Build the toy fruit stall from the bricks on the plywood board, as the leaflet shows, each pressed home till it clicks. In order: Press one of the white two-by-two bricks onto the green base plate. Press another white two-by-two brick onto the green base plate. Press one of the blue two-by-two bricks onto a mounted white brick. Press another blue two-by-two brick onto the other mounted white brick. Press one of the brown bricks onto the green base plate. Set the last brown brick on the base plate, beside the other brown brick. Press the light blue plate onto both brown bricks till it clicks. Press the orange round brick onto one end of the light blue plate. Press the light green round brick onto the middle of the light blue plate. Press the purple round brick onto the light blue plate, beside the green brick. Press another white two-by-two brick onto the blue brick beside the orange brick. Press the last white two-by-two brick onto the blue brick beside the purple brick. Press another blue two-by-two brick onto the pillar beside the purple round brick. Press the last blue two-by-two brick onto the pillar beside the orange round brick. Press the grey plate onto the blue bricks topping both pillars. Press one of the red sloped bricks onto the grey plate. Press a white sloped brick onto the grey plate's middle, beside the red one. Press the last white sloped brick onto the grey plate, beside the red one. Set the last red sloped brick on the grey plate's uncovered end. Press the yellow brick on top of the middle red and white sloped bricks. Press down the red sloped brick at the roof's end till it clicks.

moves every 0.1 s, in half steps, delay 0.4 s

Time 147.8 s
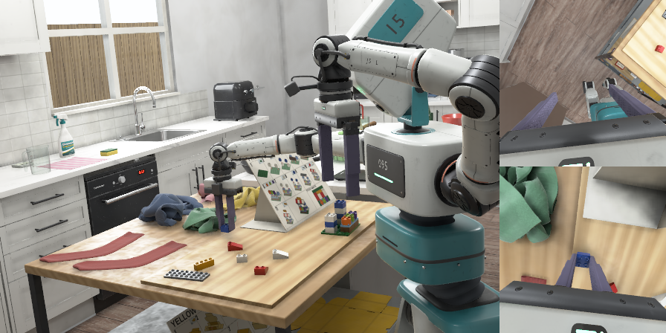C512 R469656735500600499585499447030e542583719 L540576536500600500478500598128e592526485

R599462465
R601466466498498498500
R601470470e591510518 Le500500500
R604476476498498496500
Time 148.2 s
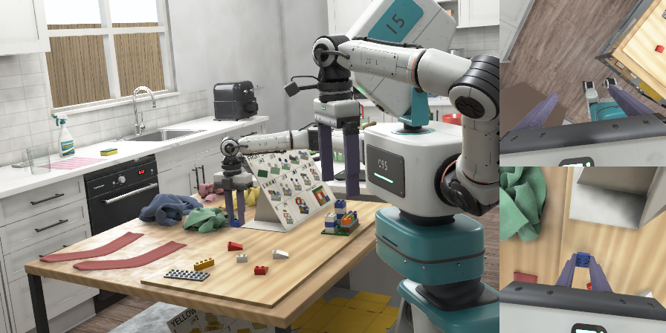C512 R483649729499600501585501448030e558581727 L540576536500600500478500598128e592526485

R609482482498496496500
R612488489
R610492495498498498500e606514490
R610496497498498498500e609506482
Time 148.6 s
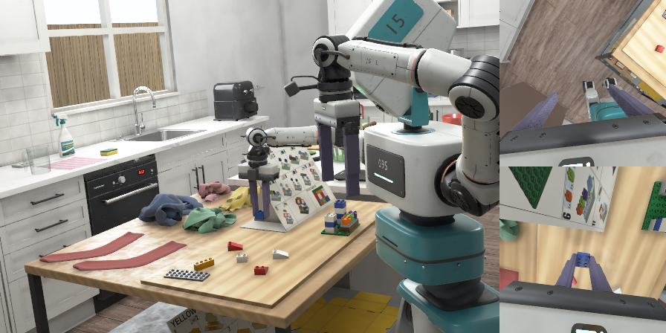C512 R505642723499600501586501449030e580583731 L540576536500600500478500598128e592526485

R611500499e605494472
R611500501500498496500e605496464
R607504504500496498500e605504454
R597508505e597510449
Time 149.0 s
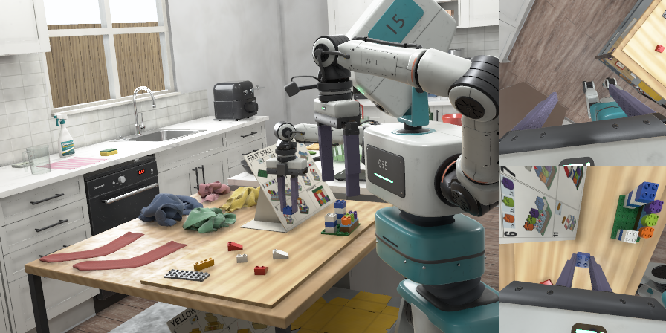C512 R528640722499600500587501451030e603585729 L540576536500600500478500598128e592527485

R569512504e562508461
R539518504
R516514502
R504508502
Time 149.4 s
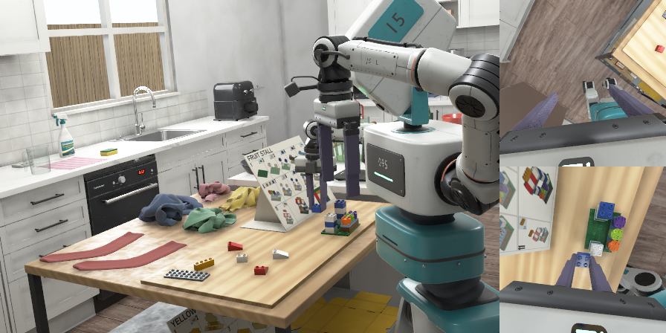C512 R551641722499600501588501453030e626586720 L540576536500600500478500598128e592526485

hold
R500502500
hold
hold
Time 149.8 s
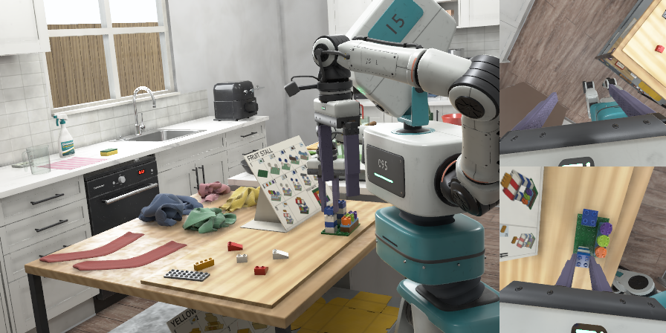C512 R556644723500600500588500453030e631587716 L540576536500600500478500598128e592526485

hold
R500502500
R500506500
R500508500
R500510500
R500514500
R500518500
R500518500
R500520500
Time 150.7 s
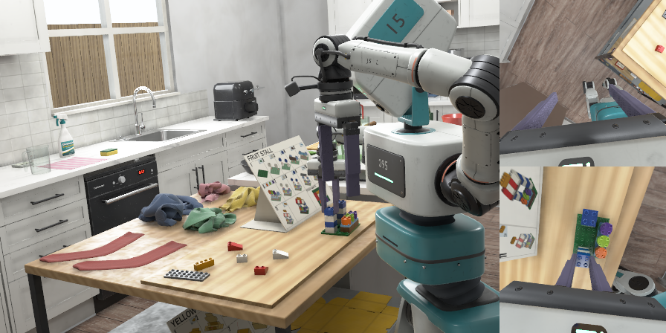C512 R556644723500600501588500453030e631587716 L540576536500600500478500598128e592526485

R500512500
R500504500
R500502500
hold
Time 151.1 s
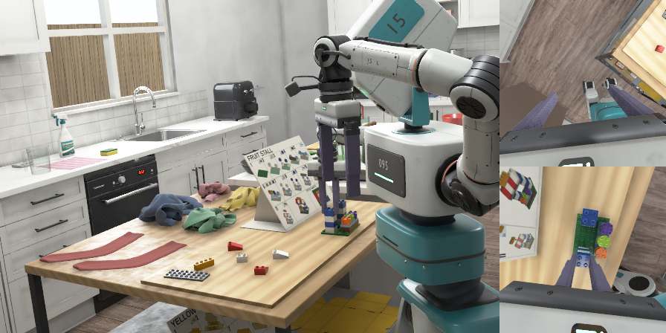C512 R556645723500600501588500453030e631587716 L540576536500600500478500598128e592526485

hold
R500502500500500500510
R500502500500500500507
hold
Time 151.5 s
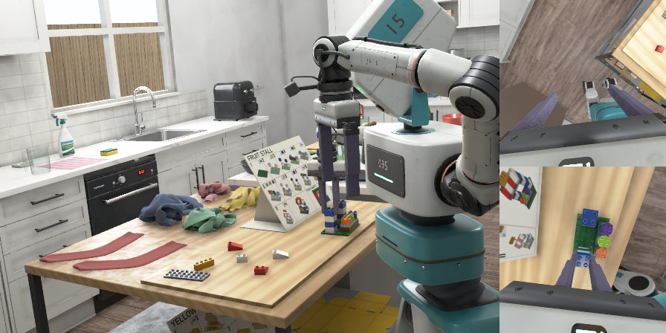C512 R556645723500600500588500453030e631586716 L540576536500600500478500598128e592526485

hold
R500486500
R500464500e493500505
R489458493500496500500e481492512
R470468481500488500500e470472522
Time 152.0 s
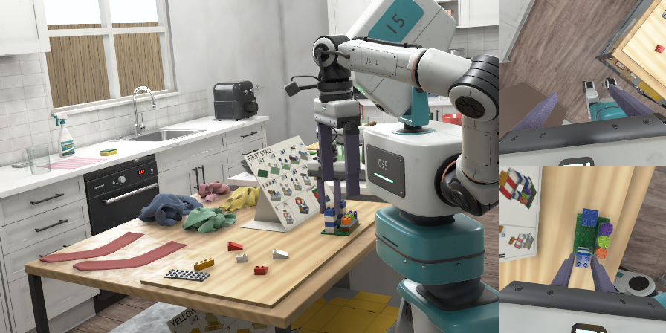C512 R556645723500600500588500453037e631586716 L540576536500600500478500598128e592526485

R446480468500478500504e450462536
R424490454500468500500
R411494444500464500507
R407496442500462500500
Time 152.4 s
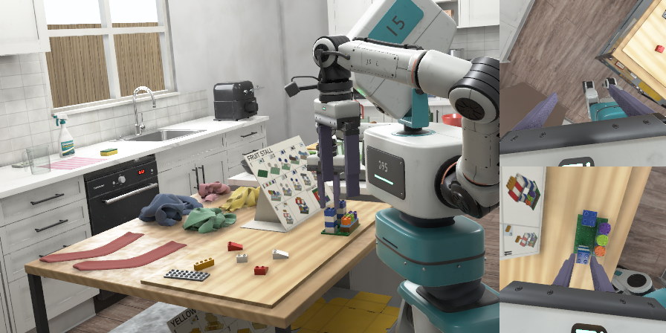C512 R555638722500600500589500455037e628583719 L540575536500600500478500598128e592526485

R405496442498462500508e385500535
R407500442498462500500e380504524
R407502442500462500500e379504514
R407504442500464502500
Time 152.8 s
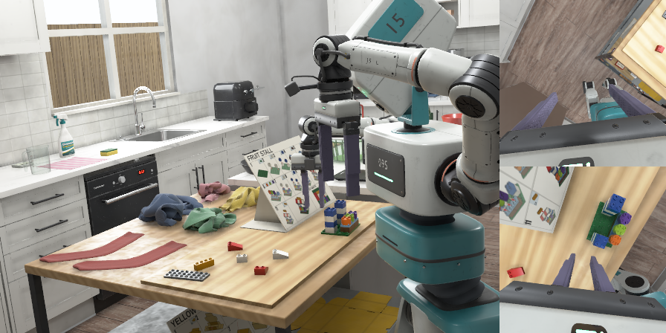C512 R538636711500600501597500477044e607579728 L540576536500600500478500598128e592526485

R407506440500464502505
R409508440500462502500
R407510442498462502500
R407512444498462502500
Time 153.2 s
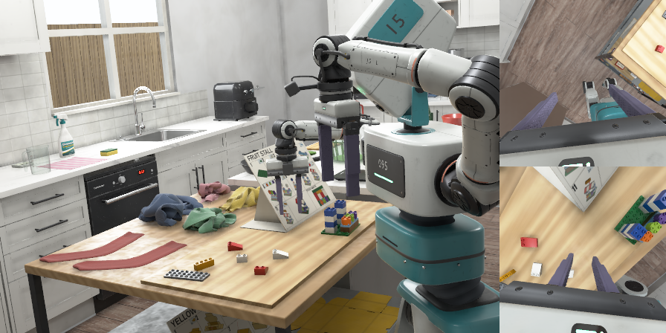C512 R518636699501600500600499506047e580580732 L540576536500600500478500598128e592526485

R409516442500462502504
R409518442500462502500
R409520442500462502500e412506448
R409522444500462502500e417504441
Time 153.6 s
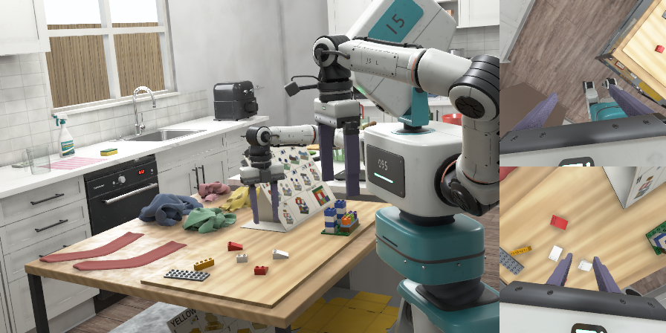C512 R497638686501600500594499534052e556582726 L540576536500600500478500598128e592526485

R407524444500462502500e424508436
R409528446500464502500e428510430
R409530446500464502500e433510423
R407530446500462504500e438510416
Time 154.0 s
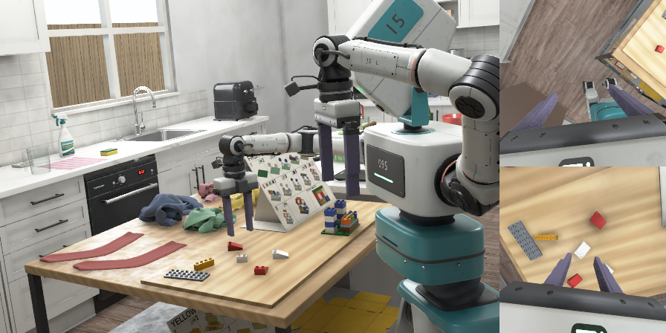C512 R478642673501600500581499559056e535583714 L540576536500600500478500598128e592526485

R413532447500464504500e444510412
R418534453500466504500e451508409
R438534467500474502500
R464532484500484502500
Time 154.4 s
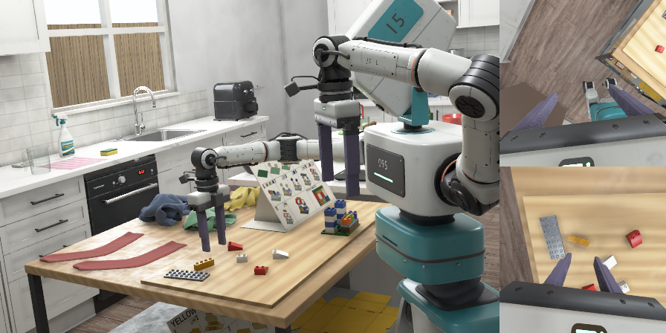C512 R458648660502600500561499579056e520586696 L540576536500600500478500598128e592526485

R486524498
R494512503
hold
R498500502500500502500
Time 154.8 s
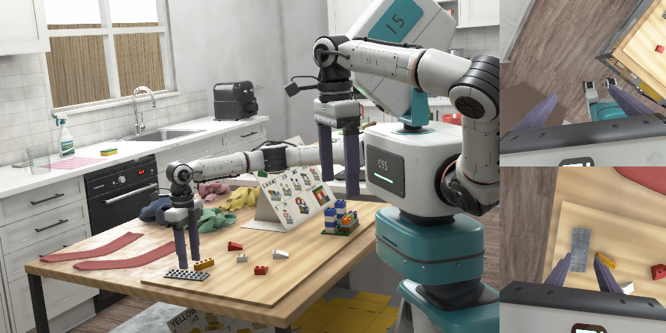C512 R443656650502600500542499591056e511588679 L540576536500600500478500598128e592526485

hold
hold
hold
hold
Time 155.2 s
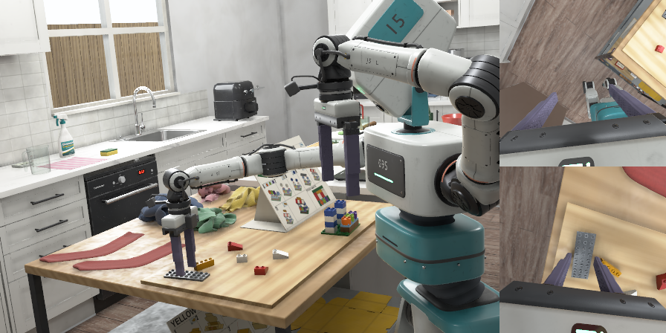C512 R442658650500600500540499592056e511589679 L540576536500600500478500598128e592526485

R500512500
R498524502498500500500
R498524502
R500512500
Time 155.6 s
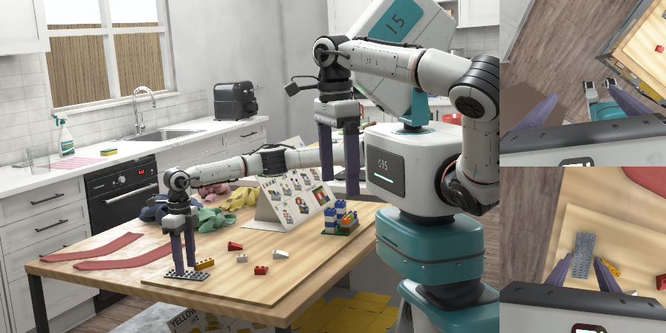C512 R442658651500600500540500592056e511588679 L540576536500600500478500598128e592526485

R500504500
hold
R500500500500500500480
hold
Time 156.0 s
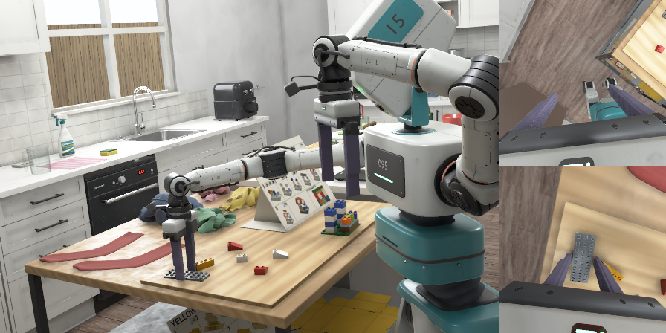C512 R442662651500600499540501592056e512590679 L540576536500600500478500598128e592526485

hold
R500500500
hold
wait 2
R500492500
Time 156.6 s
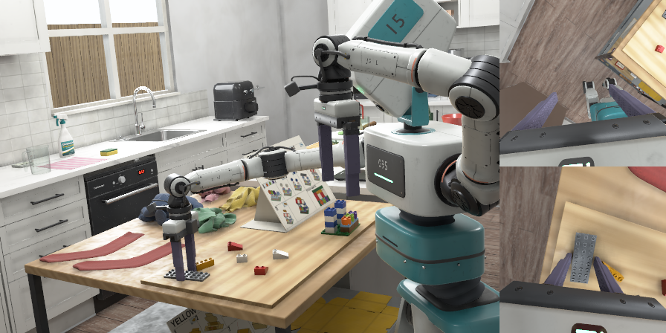C512 R442662651500600499540501592047e512590679 L540576536500600500478500598128e592526485

R500482500
R500476500
R504474502500502500500
R517470508500508500500
R534466518500516498500
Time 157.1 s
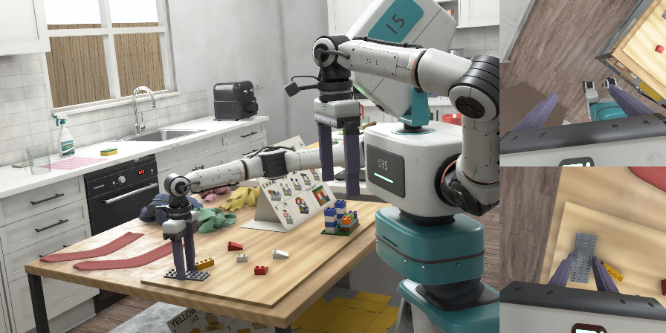C512 R442661651500600500540501592047e512590679 L540576536500600500478500598128e592526485

R554460532500526498500
R569456540500532498500
R576460548500534498500
R578466551500534498500
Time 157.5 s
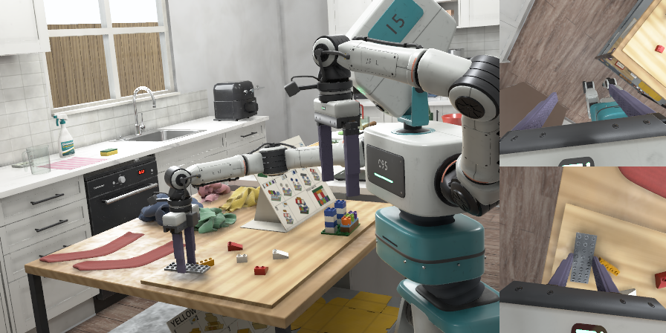C512 R444655652499600500544500590047e514587685 L540576536500600500478500598128e592526485

R579470553500534498500
R579474555500534498500
R579480559500536498500
R579484561500536496500
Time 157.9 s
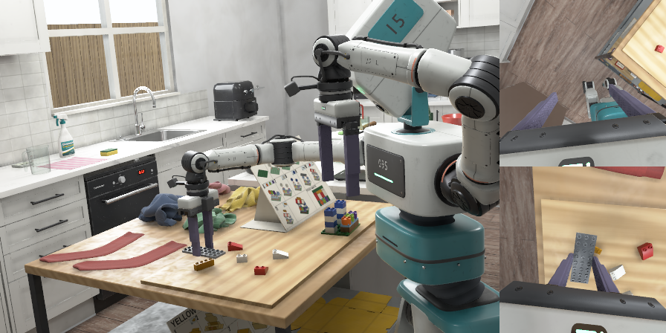C512 R459646661499600500564500577047e525585703 L540576536500600500478500598128e592526485

R579484561498534496500
R579486559500534498500
R579488559500534498500
R579486559500534498500
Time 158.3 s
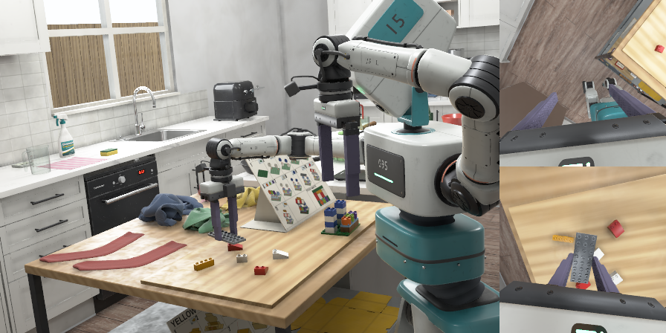C512 R476641674499600500582501558047e540583718 L540576536500600500478500598128e592526485

R579486559500534498500
R575486558500534498500
R562488547500528498500
R546492535500520498500
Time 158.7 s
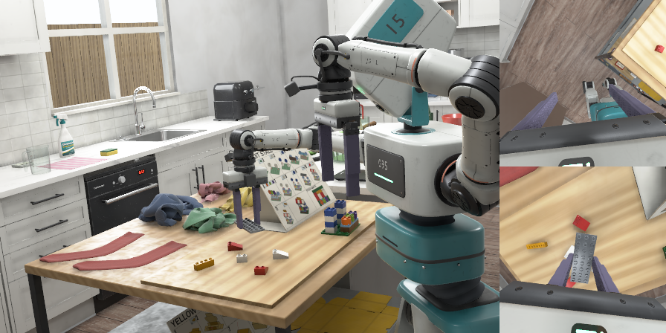C512 R493638687499600500594501535047e559581727 L540576536500600500478500598128e592526485

R524496517e525504505
R509498505
hold
hold
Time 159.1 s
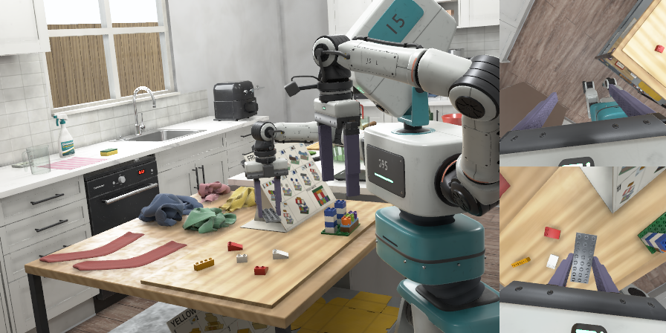C512 R508635698499600500599501513047e576579731 L540576536500600500478500598128e592526485

R498500500 B500500499
R498500500500502500500 B500500490
B500500475
R500500502 B500500458
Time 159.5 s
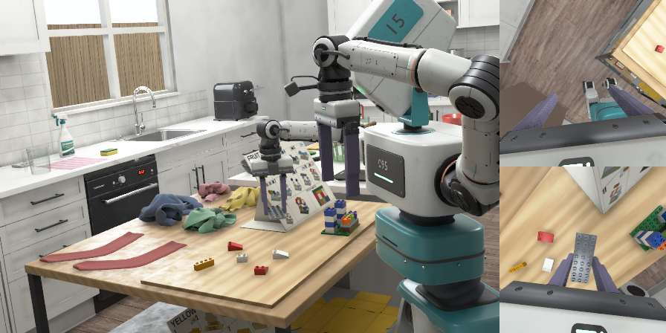C512 R510635700500600500599500511047e577580731 L540576536500600500478500598128e592526485

R502500504 B500500446
L498500502 B500500438
L498500502 B500500435
B500500438
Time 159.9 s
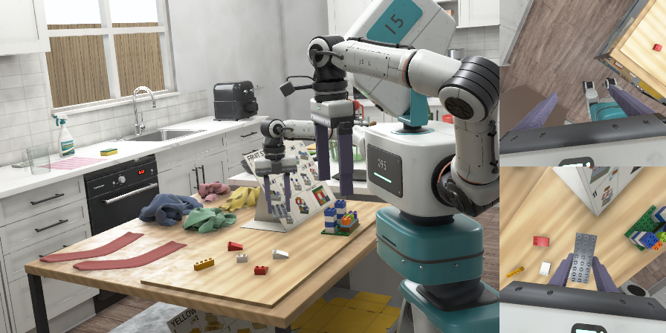C512 R517635706500600500600500503047e586580733 L536576541500600500485500599128e584526486

B500500446
B500500459
B500500476
R498500498 L500500498
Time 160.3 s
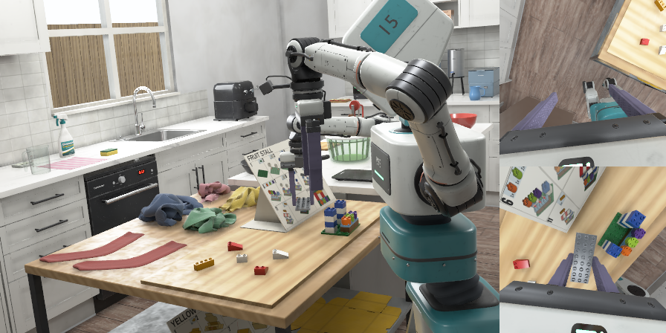C512 R540635722500600500599500484047e613580735 L526576557500600500504500600128e563526494

L502500496
R498500498
L500500500
hold
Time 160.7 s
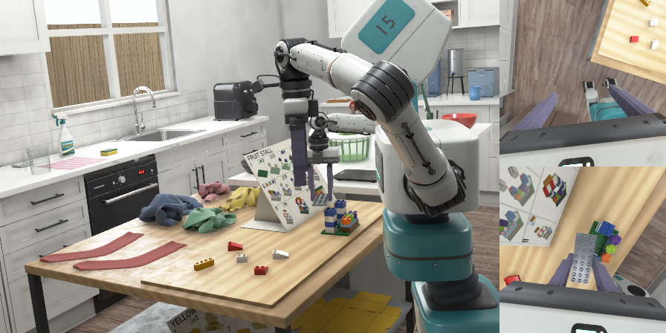C512 R550635728500600500597500475047e624580734 L523576564500600500513500599128e555526498

hold
hold
R519502508500510500500
R540506516500520500500
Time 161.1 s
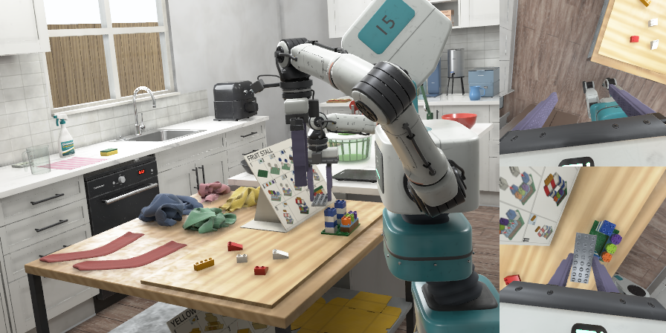C512 R550635727500600500597500476047e623580735 L523576563500600500512500599128e555526497

R557510520500526500500
R563514521500528500500
R546520517500524500500
R525522509500514498500
R509518505500506498500
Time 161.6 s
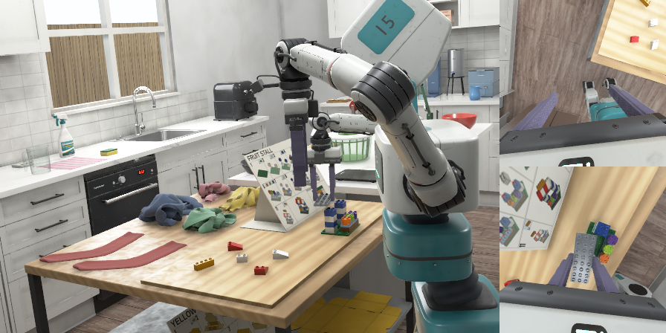C512 R555636729500600500594500466047e632579732 L523576563500600500512500599128e555526497

R502512502
hold
hold
hold
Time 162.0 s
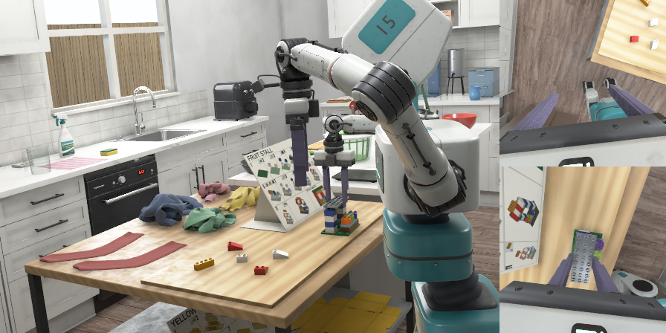C512 R564640732500600500588499453047e639578729 L523576563500600500512500599128e555526497

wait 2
R502502502
R503502506
hold
R502504504
R500508502
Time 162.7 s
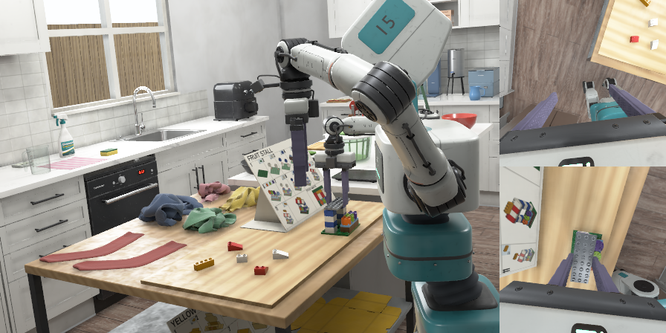C512 R564641733500600500588500453047e639578729 L523576563500600500512500599128e555526497

R500514502
R500520502
R500526500
R500530500
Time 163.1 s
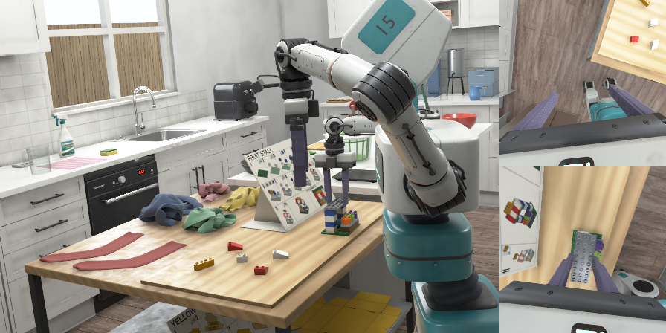C512 R564641733500600500588500453047e639578729 L523576563500600500512500599128e555526497

R500532500
hold
R500530500
R500520500e504506500
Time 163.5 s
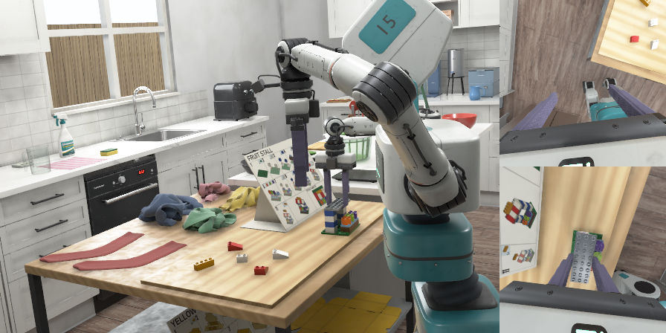C512 R564641733500600500588500453047e639578729 L524576563500600500512500599128e555526497

R500510500e500510502
R500508500e500504500
hold
hold
